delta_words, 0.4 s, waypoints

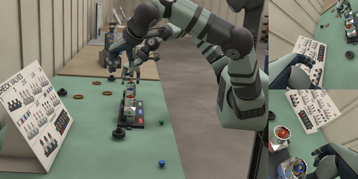R 4 389 1401, 0 100 0, -96 0 -28, 43, tips 12 5 106, 15 77 107, 4 45 90, -8 34 55. L -27 232 956, 1 100 0, 75 -1 -66, 66, tips 13 0 105, 20 -79 106, 5 -78 106, -8 -34 55. Base. Camera 547, 2 29 96, 100 -5 0

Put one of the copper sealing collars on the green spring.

R right 0 tipaway 0 open 37t501485497i505513497m501544515r500500500 L right 0 close 1t500500500i500500500m500500500r500500500 B499501500
